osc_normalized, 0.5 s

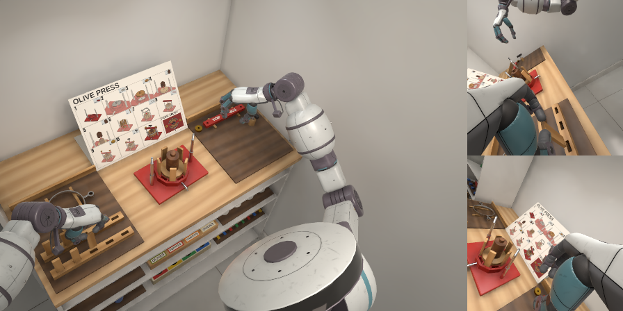R 654 -453 261, 14 10 -98, 80 57 17, 45, tips 22 25 153, 34 90 155, 9 91 154. L 563 170 156, 0 -1 -100, -9 100 -1, 8, tips 24 -37 133, 27 -75 135, 9 -54 80. Base. Camera -51 316 1430, 39 -45 -80, -60 -79 15

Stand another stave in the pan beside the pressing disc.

[0.000, 0.000, 0.000, 0.000, 0.000, 0.000, 0.24, 0.000, 0.000, 0.000, 0.000, 0.000, 0.000, 0.000, 0.000, 0.000, 0.153, -0.542, 0.304, 0.000, 0.001, 0.021, 1.00, 0.000, 0.000, 0.000, 0.000, 0.000, 0.000, 0.000, -0.007, -0.008, 0.000, 0.000, 0.000]
